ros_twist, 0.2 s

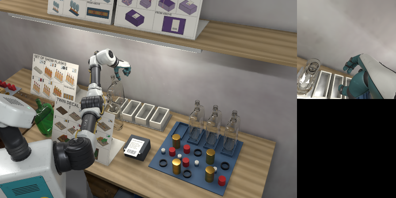R 694 -416 325, 0 0 -100, 59 -80 0, 40, tips 15 19 124, 24 74 125, 6 75 125, -10 40 66, -22 39 60. Base. Camera -726 -355 1328, 76 -11 -65, -20 -98 -8

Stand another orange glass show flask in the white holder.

twist: {linear: {x: -0.009, y: -0.012, z: 0.002}, angular: {x: 0.00, y: 0.00, z: 0.00}}
gripper: {position: 0.040}
thumb: {thumb_x: 0.000, thumb_y: 0.000, thumb_z: 0.000}
index: {index_x: 0.000, index_y: 0.000, index_z: 0.000}
middle: {middle_x: 0.000, middle_y: 0.000, middle_z: 0.000}
ring: {ring_x: 0.000, ring_y: 0.000, ring_z: 0.000}
little: {little_x: 0.000, little_y: 0.000, little_z: 0.000}
cmd_vel: {linear: {x: 0.000, y: 0.000}, angular: {z: 0.00}}
